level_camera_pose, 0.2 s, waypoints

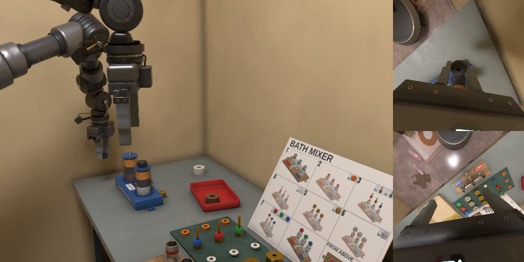R -126 196 717, 0 100 0, -3 0 100, 110. L -361 493 1442, 0 100 0, 38 0 93, 33. Base. Camera 623, -1 27 96, 100 2 0
R468549429500600500497500600110 L410623610500600500538500593033 B500500500

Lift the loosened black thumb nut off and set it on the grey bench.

R469549429 L405632611500600500548500588026
